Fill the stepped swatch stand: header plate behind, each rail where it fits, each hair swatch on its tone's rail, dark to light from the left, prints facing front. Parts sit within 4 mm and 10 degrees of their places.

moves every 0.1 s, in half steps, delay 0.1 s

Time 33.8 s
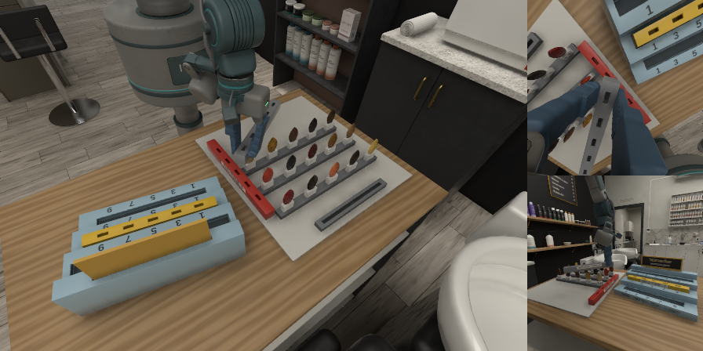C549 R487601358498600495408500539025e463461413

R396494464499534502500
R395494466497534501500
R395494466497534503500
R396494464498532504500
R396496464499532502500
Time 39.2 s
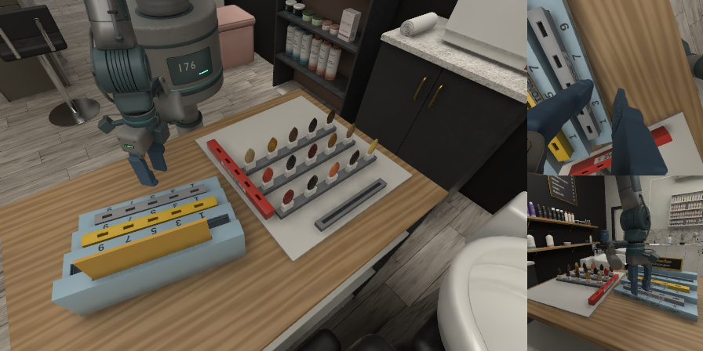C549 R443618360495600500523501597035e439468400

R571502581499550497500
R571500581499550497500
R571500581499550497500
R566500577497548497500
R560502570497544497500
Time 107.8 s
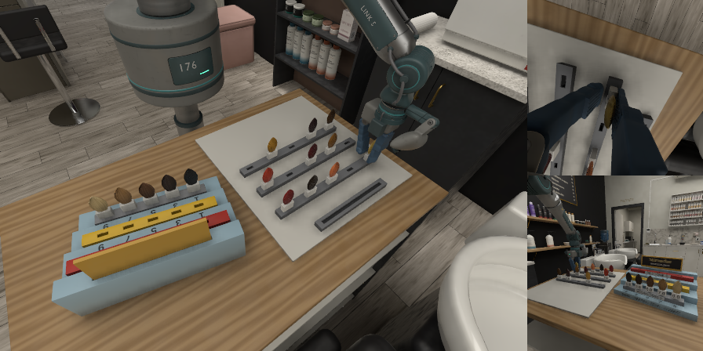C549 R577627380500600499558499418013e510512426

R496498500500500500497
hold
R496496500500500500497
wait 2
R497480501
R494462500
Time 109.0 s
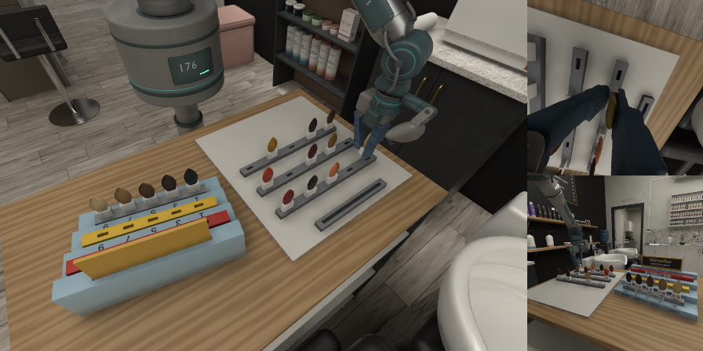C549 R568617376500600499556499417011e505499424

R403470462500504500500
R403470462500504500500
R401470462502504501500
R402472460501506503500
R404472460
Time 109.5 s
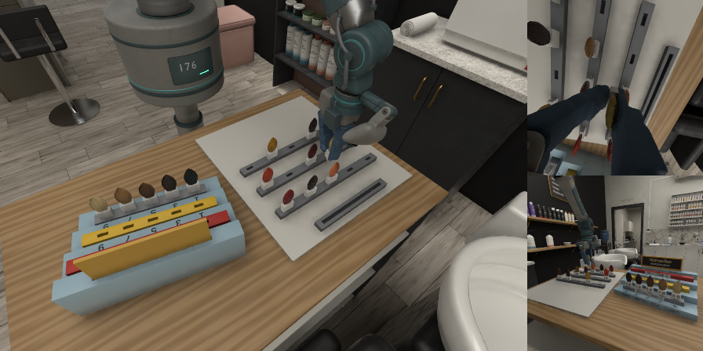C549 R543610365501600499553499415011e491484417

R403470462499504502500
R403470462500504500500
R404478460500504500500
R402488460499504502500
R402494460499506502500
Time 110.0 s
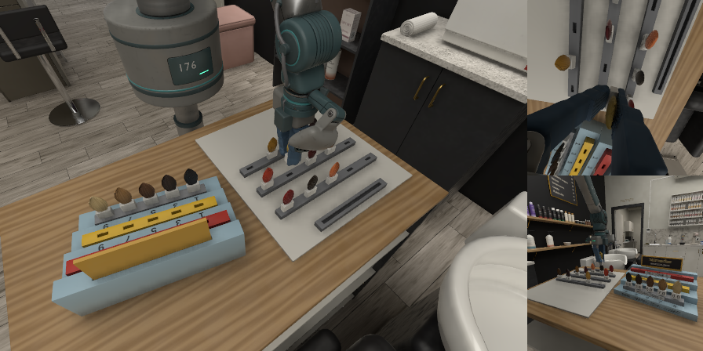C549 R517604354501600499550499413011e476474411

R401498462
R401500462500504500500
R401502462500504500500
R402504460499504502500
R404504460499504502500
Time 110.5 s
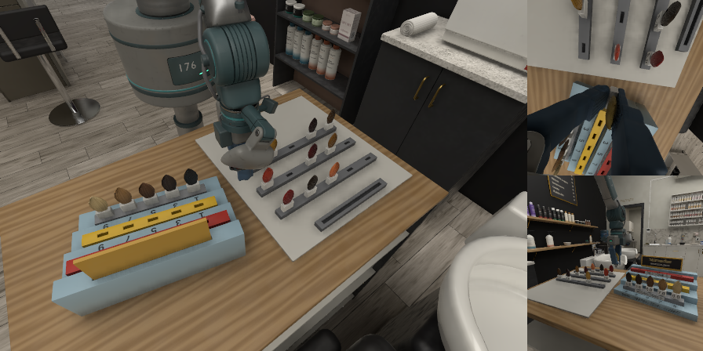C549 R491604342501600499546499411011e462472404

R403504462499504502500
R403504462499506502500
R403504462
R403504462499504502500
R403504462500504500500
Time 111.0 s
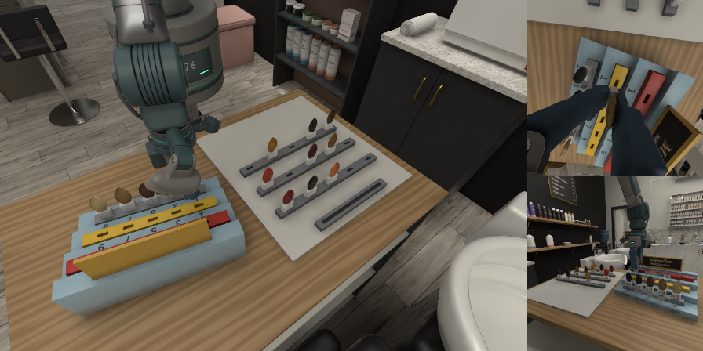C549 R465606331500600499543499410011e447475397

R403504462500504500500
R403506462499506502500
R403504462
R409504463497504501500
R417504466
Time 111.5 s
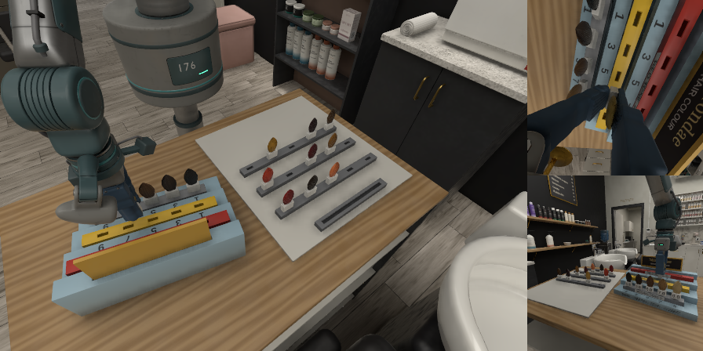C549 R438608319500600500539500408011e433481392

R440508478499504502500
R466508488
R488504497
R497498501
hold
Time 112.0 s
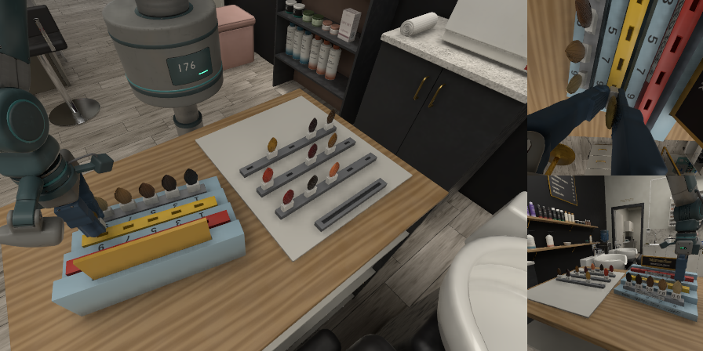C549 R424610313500600500537500407011e425487389

R500496504498500499500
hold
hold
R501498503
hold
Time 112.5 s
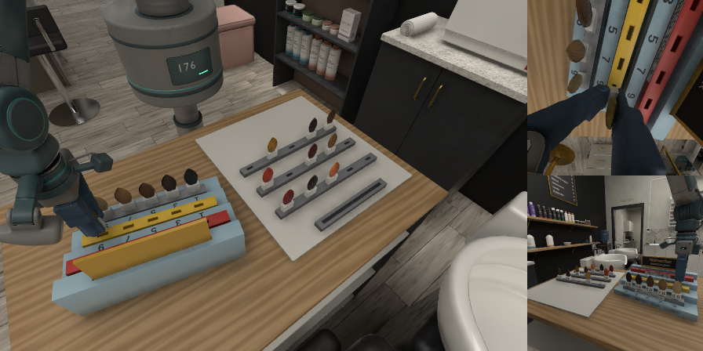C549 R424610313500600499537499407011e425487389

hold
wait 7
R504496506
hold
hold
hold
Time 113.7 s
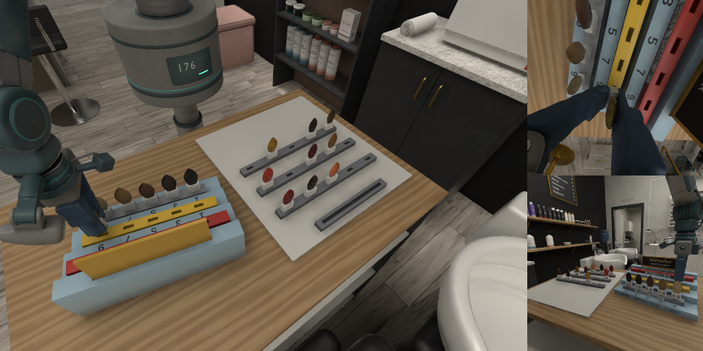C549 R425610314500600499537499407011e425486389

R499498502
R500500500
R500504500502500501500
R500506500
R499508502
R500508504
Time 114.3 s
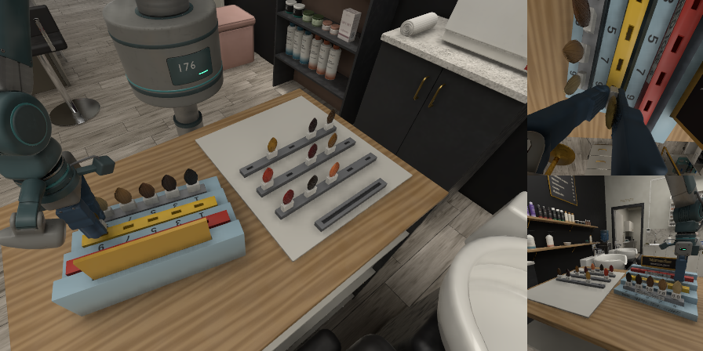C549 R425611313499600500537500407011e425488388

R500508504
R501508503
R501508503
hold
R500500504
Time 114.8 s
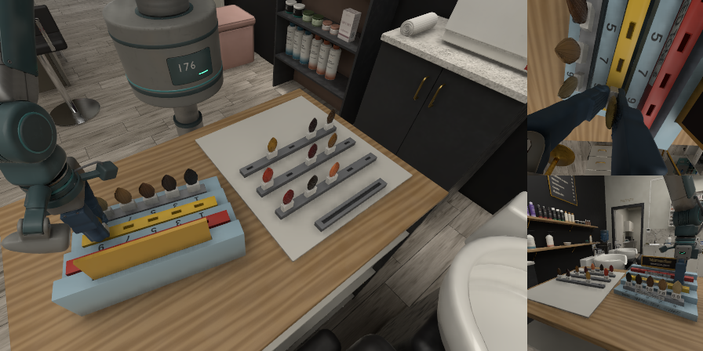C549 R425615313499600500537500407011e425490387

hold
hold
hold
R501498503500500500512
hold
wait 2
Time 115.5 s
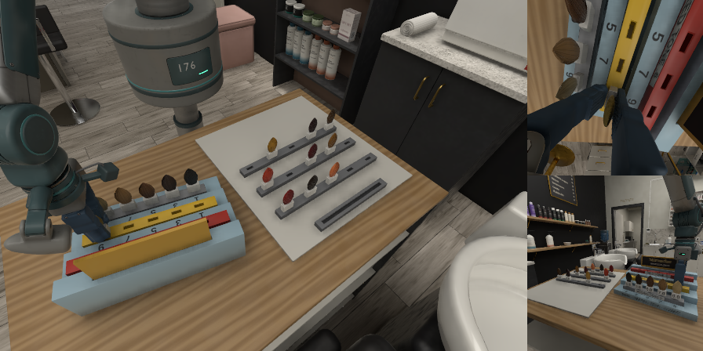C549 R425615313499600500537500407022e425491387

hold
hold
R500478500
R501456498
R501426498
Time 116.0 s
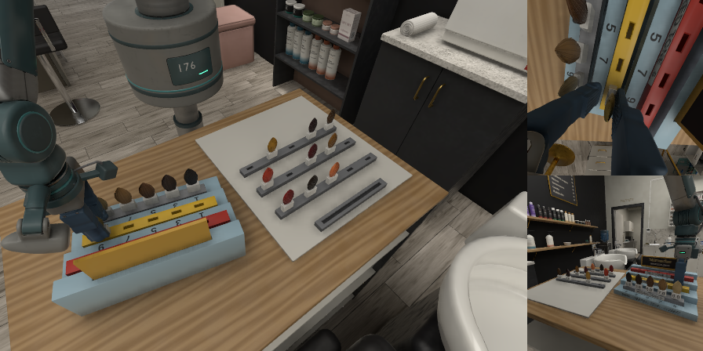C549 R425613313499600500537500407023e425490388

R504406502
R514404512
R529418525500498500500
R552446543500496500500
R573472560500494500500
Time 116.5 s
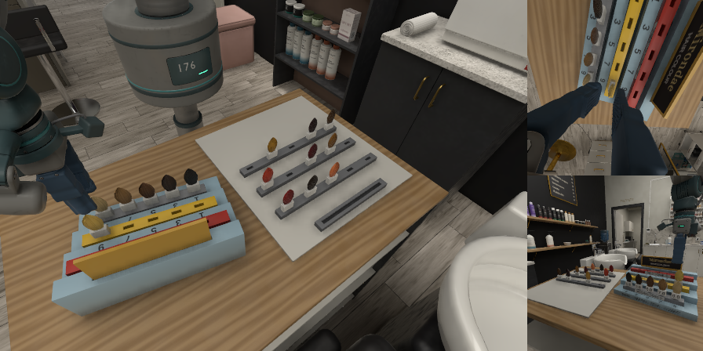C549 R429591316499600499537499407023e427475395

R583496571500492500500
R583510571500492500500
R582518568503494499500
R583518567503494499500
R585516567500494500500
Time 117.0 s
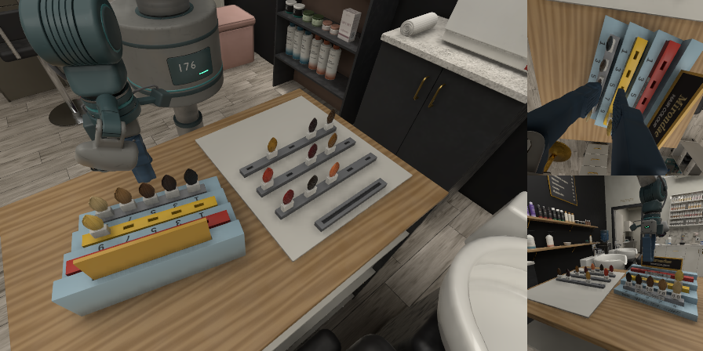C549 R451593333499600499543500410023e438465403

R584516569500494500500
R584516569501494498500
R583516567501492498500
R583516567501492498500
R585518567500494500500
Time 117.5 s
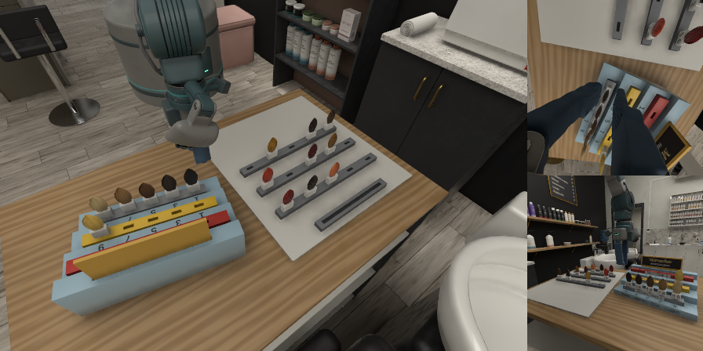C549 R473598351500600499549499413023e451461409

R585518567500494500500
R584518569501494498500
R582518568501494498500
R583516567501492498500
R580516563501492498500
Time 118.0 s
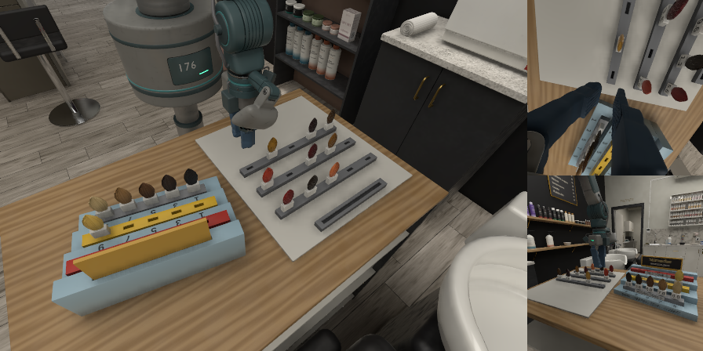C549 R496604369500600499554499416023e466461415

R571514558501494498500
R553510544
R534506527501498498500
R514502512
hold
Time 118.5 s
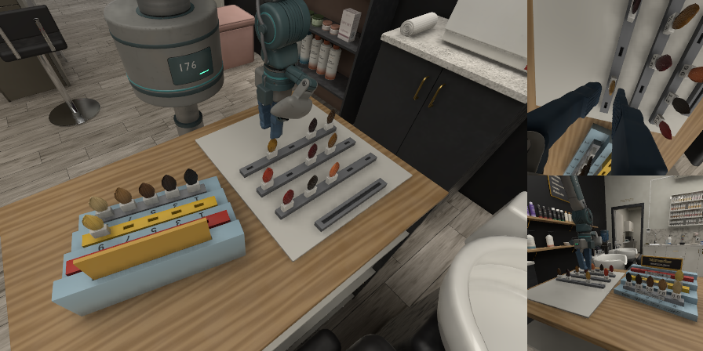C549 R511607380500600499557499418023e477463421

hold
R497496501500500500500
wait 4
R497498501
R496500500
hold
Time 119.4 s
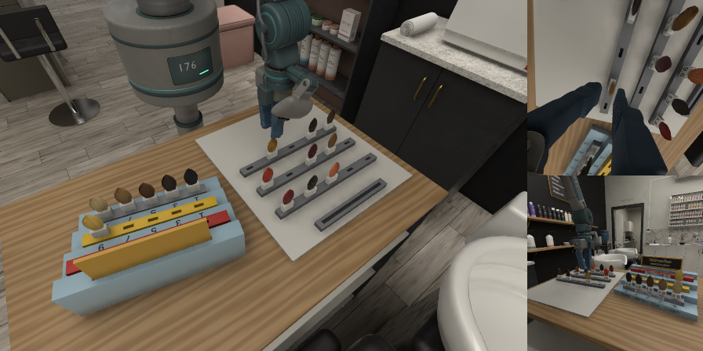C549 R511607380500600499557499418023e477463421

hold
hold
R499508497
R498524495
R498542495
R498554499
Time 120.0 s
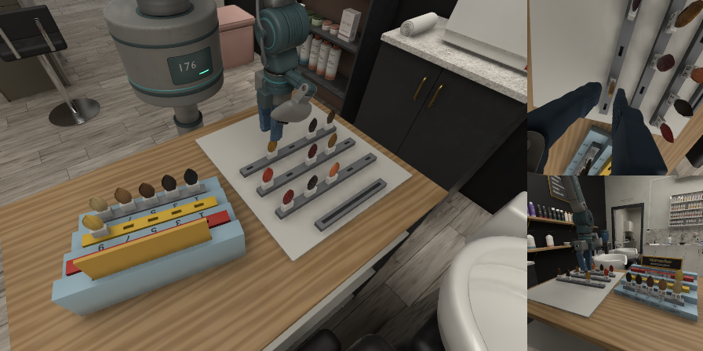C549 R511610379500600499557499418023e478466419

R499560502
R499560502
R497548503
R497532503
R497512503
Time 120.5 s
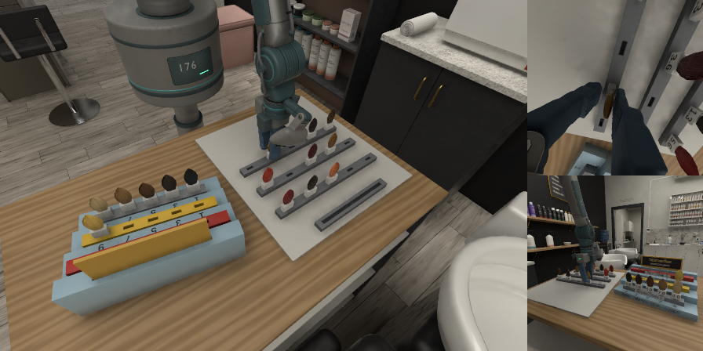C549 R511625379500600499557499418023e482477414

R496502505
hold
hold
hold
R499496502500500500486
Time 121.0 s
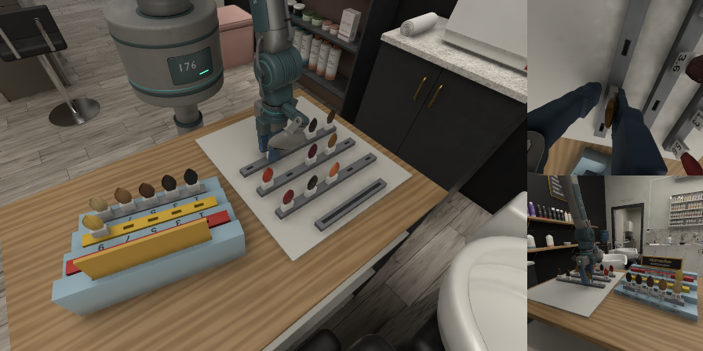C549 R510627380500600499557499418023e483478413

hold
hold
R497498501500500500497
hold
R499498502500500500497
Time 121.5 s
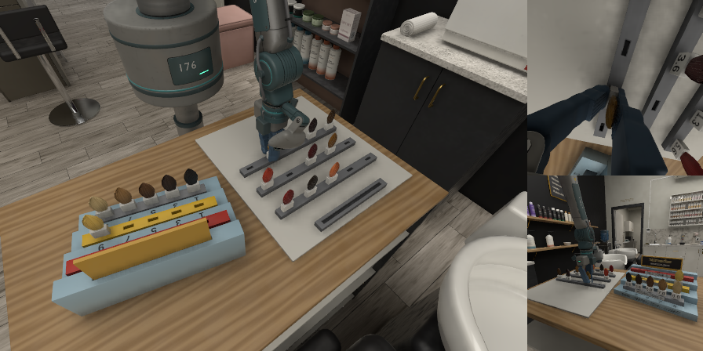C549 R510627380500600499557499418011e483478413

hold
hold
hold
R497480501
R494462498
R480452485
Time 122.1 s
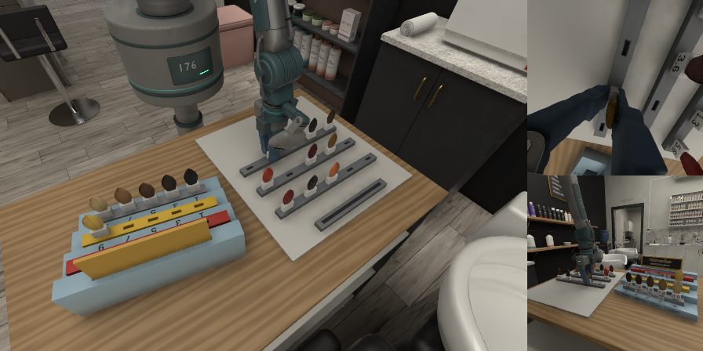C549 R510626380500600499557499418011e483477414

R460452471500502500500
R439452453500506500500
R427452442500508500500
R422452438500508500500
R424452438500506500500
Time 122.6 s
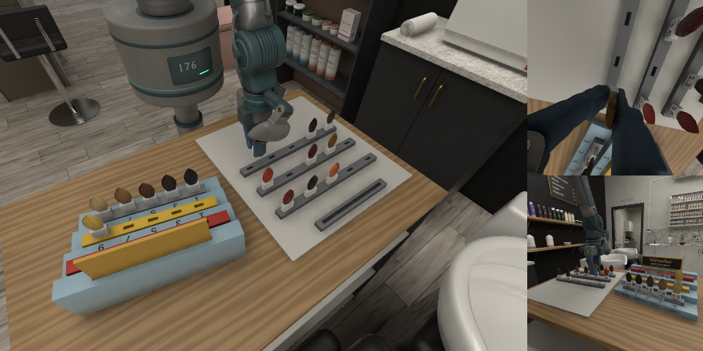C549 R499614370500600499554499416011e471468412

R424454438499506502500
R424454438499508502500
R422456438499508502500
R422460438499506502500
R420476437500506500500
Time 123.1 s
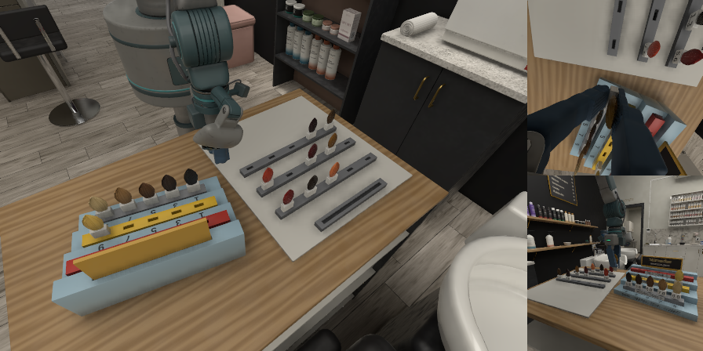C549 R478602352500600499549499413011e455463408

R418492436500508500500
R416510435499508502500
R419520434499508502500
R420528437499508502500
R422530438499508502500
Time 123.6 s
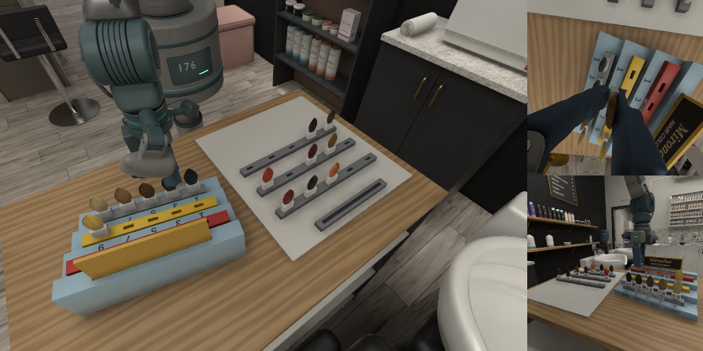C549 R456601334500600500543500410011e442469400

R425530441497506501500
R431528446497506501500
R449522462
R470516479497504501500
R490506494
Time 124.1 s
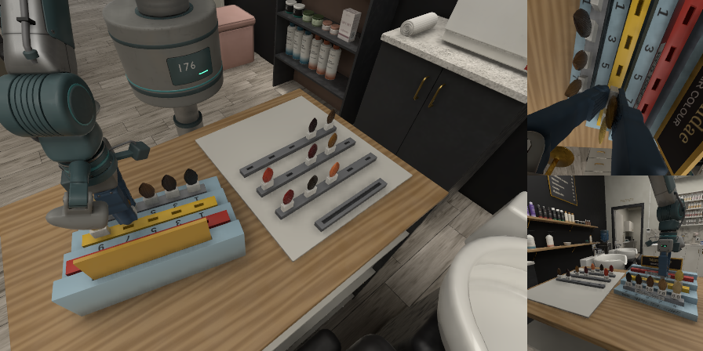C549 R437609319500600500538500407011e432483391

hold
hold
R501498503
hold
hold
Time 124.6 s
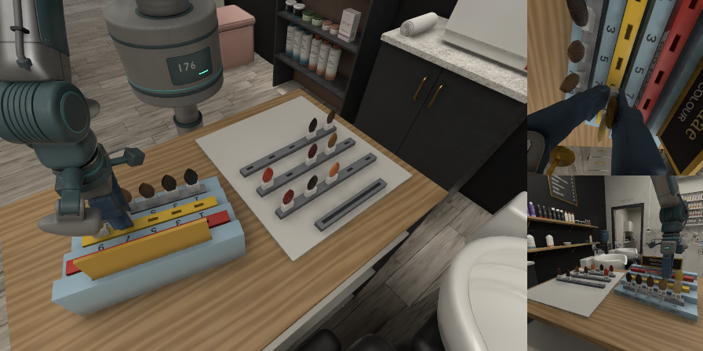C549 R436611317499600499536499407011e431484390

hold
R502496505
hold
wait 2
R501498503
R498502504
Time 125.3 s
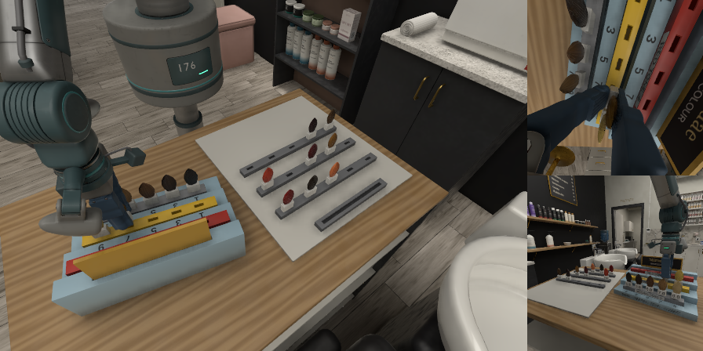C549 R436611317499600499536499407011e432484390

R498506504
R498508504
R500508504
R500508504
R501508503
